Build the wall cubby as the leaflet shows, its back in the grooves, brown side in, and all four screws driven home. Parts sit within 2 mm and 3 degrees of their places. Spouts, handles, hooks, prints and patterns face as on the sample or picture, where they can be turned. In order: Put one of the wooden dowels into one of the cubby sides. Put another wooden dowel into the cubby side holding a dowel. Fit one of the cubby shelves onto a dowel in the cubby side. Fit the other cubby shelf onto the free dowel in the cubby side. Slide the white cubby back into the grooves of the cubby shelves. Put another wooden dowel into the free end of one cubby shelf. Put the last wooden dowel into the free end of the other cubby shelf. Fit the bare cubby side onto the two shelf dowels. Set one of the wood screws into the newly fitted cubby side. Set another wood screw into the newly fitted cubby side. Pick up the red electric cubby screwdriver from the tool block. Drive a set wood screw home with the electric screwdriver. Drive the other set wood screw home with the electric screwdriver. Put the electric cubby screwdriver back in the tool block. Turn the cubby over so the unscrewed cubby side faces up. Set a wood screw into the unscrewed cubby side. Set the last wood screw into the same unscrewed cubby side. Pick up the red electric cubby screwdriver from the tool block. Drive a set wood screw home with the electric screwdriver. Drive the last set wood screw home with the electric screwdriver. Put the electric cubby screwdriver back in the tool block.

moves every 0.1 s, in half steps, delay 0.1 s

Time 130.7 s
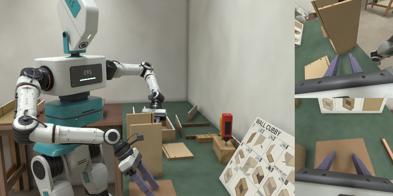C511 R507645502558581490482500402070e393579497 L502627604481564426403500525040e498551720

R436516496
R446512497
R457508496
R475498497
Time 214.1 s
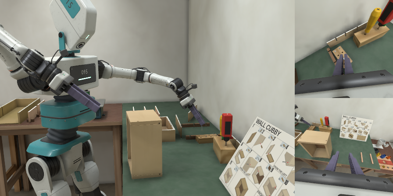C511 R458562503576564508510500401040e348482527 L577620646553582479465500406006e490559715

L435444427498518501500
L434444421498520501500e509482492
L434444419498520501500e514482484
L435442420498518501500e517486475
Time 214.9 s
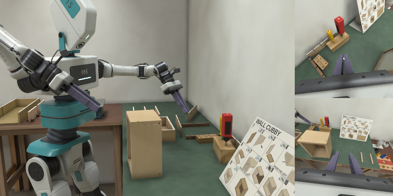C511 R458562503576564508510500401040e348482527 L551596614547581465443498418006e496552708

L440440417501516497500
L440442417501514497500
L440444417502514499500e522466427
L439446415502514499500
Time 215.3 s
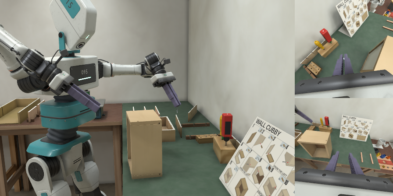C511 R458562503576564508510500401040e348482527 L536581594544580460433501426006e501548695

R500500500 L439450415501514497500
L437456415501514497500
L435460413502514499500
L433466412500514500500
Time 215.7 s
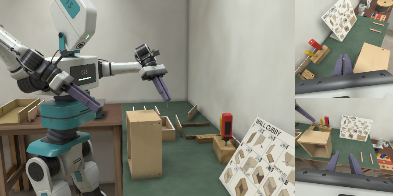C511 R458562503576564508510500400040e348482527 L523571575541580457425503434006e505541677

L431476413500514500500
L429486415500514500500
L428496416499512503500
L429508422499512503500
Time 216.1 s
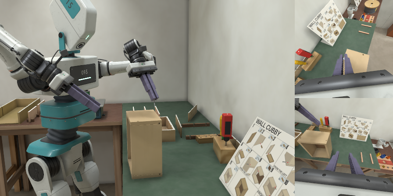C511 R458562503576564508510500400040e348482527 L510566558537581454419503441006e503536658

L434518430499512503500
L448522443498508504500
L461522456498506504500
L475518471
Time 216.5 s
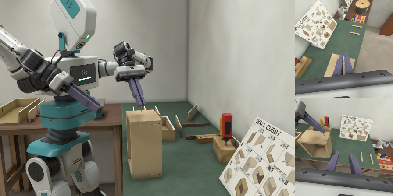C511 R458562503576564508510500401040e348482527 L495570541531582451415501447006e498536643

L486512485500504500500
L494506494500502500500
hold
hold
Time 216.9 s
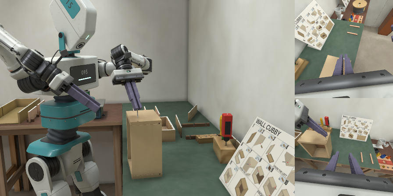C511 R458562503576564508510500401040e348482527 L492572538529582451414500449006e497537639

L501506502
L501512502
L501516502
L500516500
L500516500
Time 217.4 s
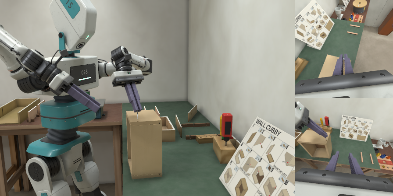C511 R458562503576564508510500401040e348482527 L492574538529582451414500449006e497538640

L500512500
L501508502
L500506500
hold
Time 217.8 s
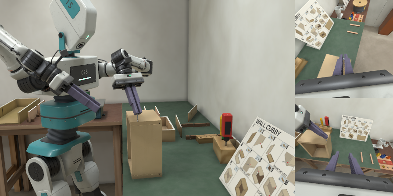C511 R458562503576564508510500401040e348482527 L492577538529582451414500449006e497540640

hold
hold
L500504500
L500508500
L500510500
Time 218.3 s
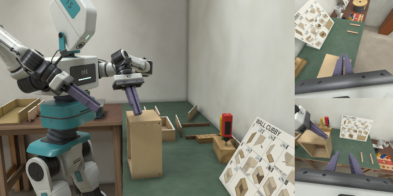C511 R458562503576564508510500401040e348482527 L492578538530582451414500449006e497540640

L500510500500500500514
hold
hold
L502498499
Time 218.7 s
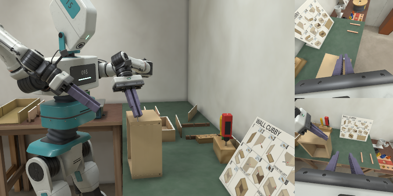C511 R458562503576564508510500401040e348482527 L492579538530582451414500449008e498541640

L502492499
L501482502
L505474508500498500500
L514468522500496500500
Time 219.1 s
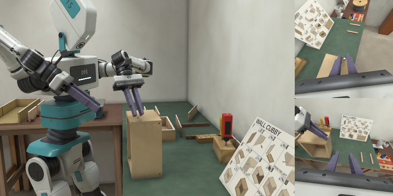C511 R458562503576564508510500401040e348482527 L492578538530582451414500449020e498540640

L524466537500494500497
L541472557499492498497
L555484572497488499500
L565496584497486499500
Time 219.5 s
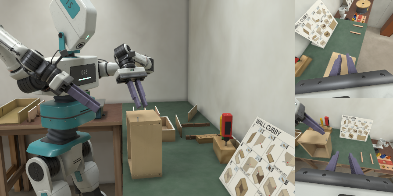C511 R458562503576564508510500401040e348482527 L498571547532581452416501445020e500537647

L569506591500484500500
L573516593500484500500
L573524593500484500500
L573532593501484502500
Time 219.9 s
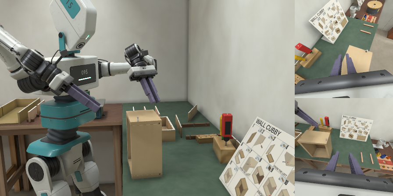C511 R458562503576564508510500401040e348482527 L512572566538580454423500436017e504540667

L572536592501484502500
L570542588501484502500e490518582
L570546588503482501500
L567552588503484501500
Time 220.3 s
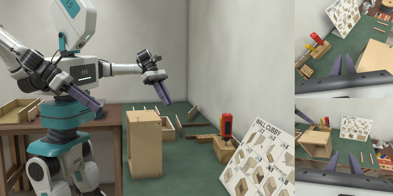C511 R458562503576564508510500401040e348482527 L526578584542581458430499428017e503546686

L566556586501484502500
L566558586500484500500
L565560584500484500500
L564562583501484502500
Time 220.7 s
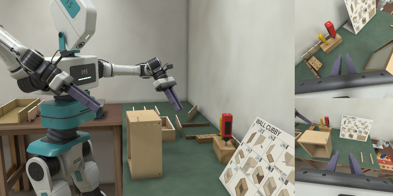C511 R458562503576564508510500401040e348482527 L543592606546581465441499419017e498551702

L563564581501484502500
L563566581502484499500
L561568582502484499500e480508532
L560570580502484499500
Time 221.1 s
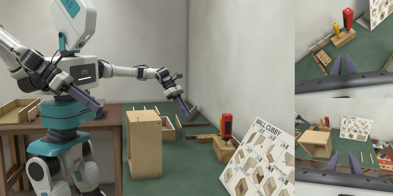C511 R458562503576564508510500401040e348482527 L556606624550582471451499413017e493555712

L561566577502484499500
L551562569500486500500
L544552558500488500500
L530538540502492499500
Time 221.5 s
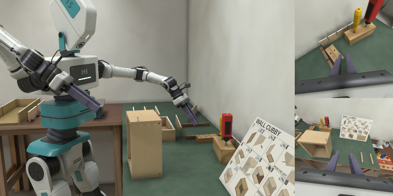C511 R458562503576564508510500401040e348482527 L568619640552582477460500408017e489558717

L519522523501496497500
L509510511
L503504505500498500500
L500500500
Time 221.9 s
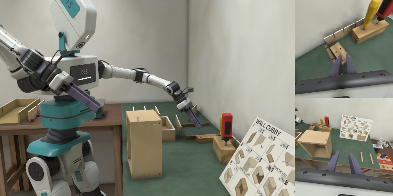C511 R458562503576564508510500401040e348482527 L574626647554582480465500406017e489560717

hold
hold
hold
L511506495
L524514489
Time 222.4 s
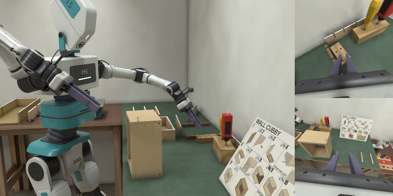C511 R458562503576564508510500401040e348482527 L574627648554582480465500406017e489560717

L532520487
L535524487
L530526488
L522526491
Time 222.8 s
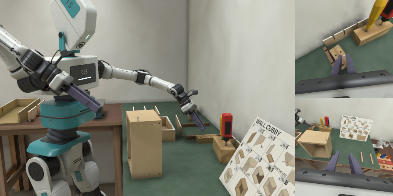C511 R458562503576564508510500401040e348482527 L580631645554582480465500406017e492562711

L511524495
L504520500500500500483
L501514502
L500508500
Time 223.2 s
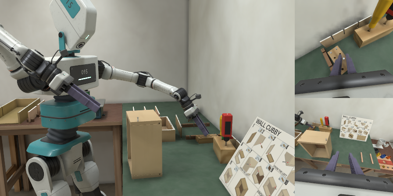C511 R458562503576564508510500401040e348482527 L583636644554582480465500406017e493565707

L500504500
hold
hold
hold
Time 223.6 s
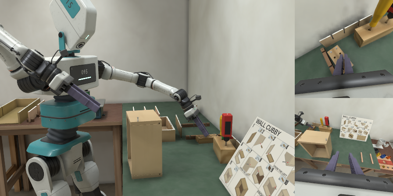C511 R458562503576564508510500401040e348482527 L583637644554582480465500406006e493565707

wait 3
L500498500
L500494500
L500482500
L500472500
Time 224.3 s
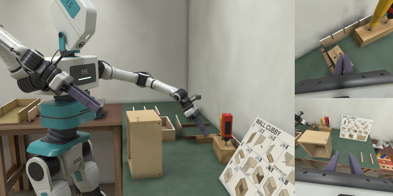C511 R458562503576564508510500401040e348482527 L583636644554582480465500406006e493565707

L500464500
L496460498
L485454491500504500500e498474515
L469450482498510501500
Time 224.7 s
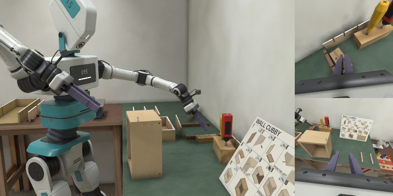C511 R458562503576564508510500401040e348482527 L583629644554582480465500406006e493562709

L449448471498516501500
L429448460498522501500
L413446453499526503500
L403444448499528503500
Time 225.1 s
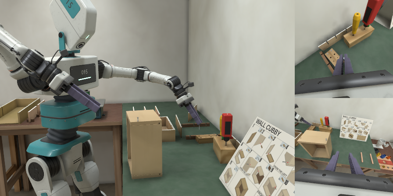C511 R458562503576564508510500401040e348482527 L570616636550582472453499412006e491557714

L400442447501528502500
L400442450501526502500
L402440451501524502500
L403438452503524501500
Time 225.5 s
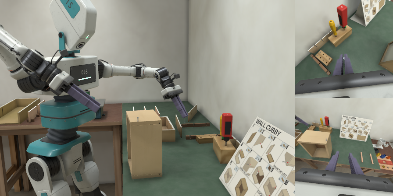C511 R458562503576564508510500401040e348482527 L548603625544582463436499423006e489553718

L402436453503522501500
L401438452503522501500e517474478
L402440451504520500500
L404440449504520500500
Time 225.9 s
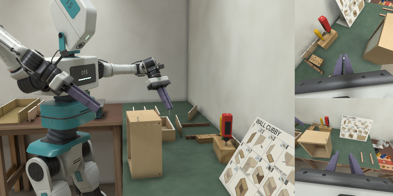C511 R458562503576564508510500401040e348482527 L530591616538583459426501433006e491549716

L404442445503520501500
L403448443501520502500
L408456440498520501500
L411462438498518501500
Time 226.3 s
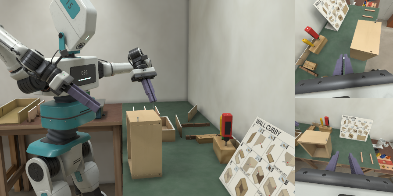C511 R458562503576564508510500401040e348482528 L509578604533583456417503445006e498543705

L420472437498518501500
L431482440497516502500
L445492447495514503500e509484447
L458498456497510502500e508492457
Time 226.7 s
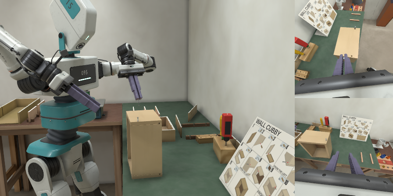C511 R458562503576564508510500401040e348482528 L491572590526583451410502456006e503539689

L472502468496508500500e504500469
L484504479
L495504492498502501500
L499502498
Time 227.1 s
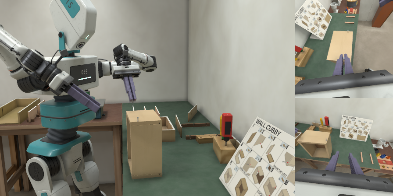C511 R458562503576564508510500401040e348482527 L484572583522582447408500461006e504538682

hold
hold
L500506500
L501512502
L503516501
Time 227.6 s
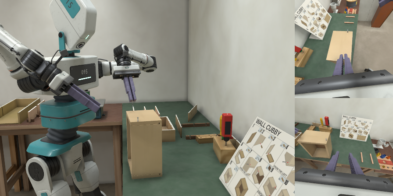C511 R458562503576564508510500401040e348482527 L484572583522582447408500462006e504538682

L503516501
L501514502
L501512502
L500510500
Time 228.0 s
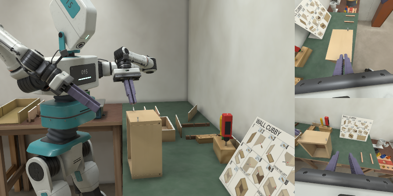C511 R458562503576564508510500401040e348482527 L485576583522582447408500462006e504540683

L500506500
hold
hold
hold
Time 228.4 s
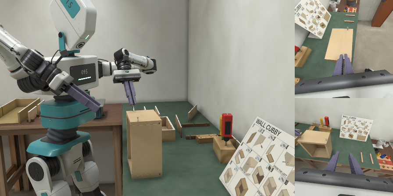C511 R458562503576564508510500401040e348482527 L485577583522582447408500462006e504541683

L502504499
L502508499
L503510501
L501510502502500499514
hold
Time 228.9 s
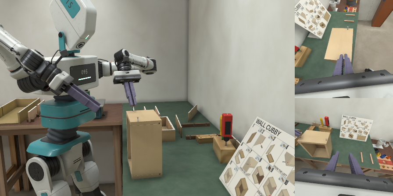C511 R458562503576564508510500401040e348482527 L485579583522582447408499462006e504542683

L502506499
hold
L500498500
L498488501
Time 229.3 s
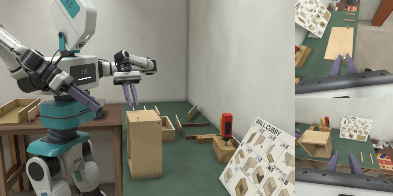C511 R458562503576564508510500401040e348482527 L485580583522582447408500461020e504542683

L498478501
L499464498
L499452498
L500448500
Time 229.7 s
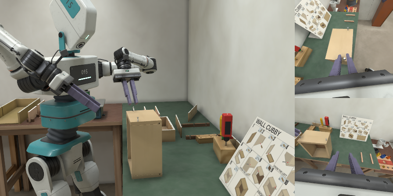C511 R458562503576564508510500401040e348482527 L485576583522582448408500462020e504540682

L500450500
L500460500
L500472500
L500486500
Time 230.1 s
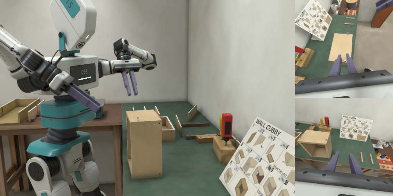C511 R458562503576564508510500401040e348482527 L485565583522582448408500462020e504534681

hold
hold
B500500501
B500500507
B500500517
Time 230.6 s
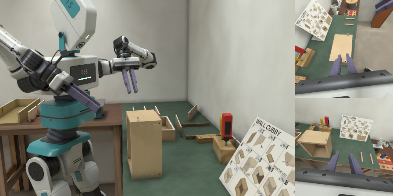C511 R458562503576564508510500401040e348482527 L485563583522582448408500461020e503533680

B500500530
R501500502 L501500502 B500500541
B500500552
R503500501 L501500502 B500500560
